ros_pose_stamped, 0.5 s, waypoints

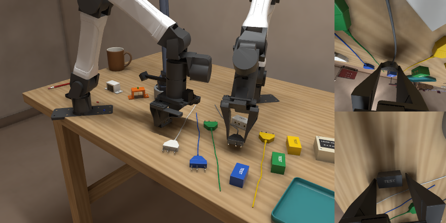R 185 -43 19, -2 0 -100, -73 68 1, 75. L 351 130 34, 53 -29 -80, 48 88 0, 41. Camera 975 -158 444, -88 14 -45, 16 99 0
right_pose: {position: {x: 0.1852, y: -0.0431, z: 0.0188}, orientation: {x: 0.401, y: -0.916, z: -0.002, w: 0.009}}
right_gripper: {position: 0.0750}
left_pose: {position: {x: 0.3508, y: 0.1296, z: 0.0337}, orientation: {x: 0.234, y: 0.919, z: -0.078, w: 0.307}}
left_gripper: {position: 0.0410}

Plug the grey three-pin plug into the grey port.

right_pose: {position: {x: 0.1832, y: -0.0428, z: 0.0188}, orientation: {x: 0.406, y: -0.913, z: -0.019, w: -0.023}}
left_pose: {position: {x: 0.3377, y: 0.1114, z: 0.0487}, orientation: {x: 0.383, y: 0.869, z: -0.126, w: 0.287}}
left_gripper: {position: 0.0310}
